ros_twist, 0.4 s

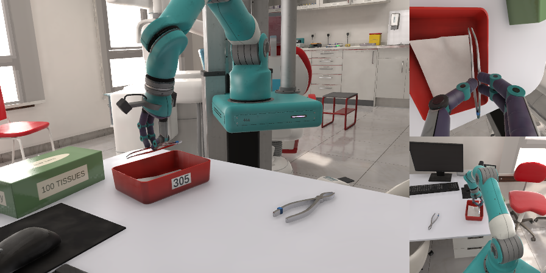R 404 -306 89, -25 -17 -95, -78 -55 30, 0, tips 0 -7 120, 10 6 121, -10 6 121. Camera 1170 -277 293, -96 11 -25, 12 99 -4

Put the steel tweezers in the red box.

twist: {linear: {x: 0.011, y: -0.002, z: -0.003}, angular: {x: 0.00, y: 0.00, z: 0.00}}
gripper: {position: 0.000}
thumb: {thumb_x: 0.000, thumb_y: 0.000, thumb_z: 0.000}
index: {index_x: 0.000, index_y: 0.000, index_z: 0.000}
middle: {middle_x: 0.000, middle_y: 0.000, middle_z: 0.000}
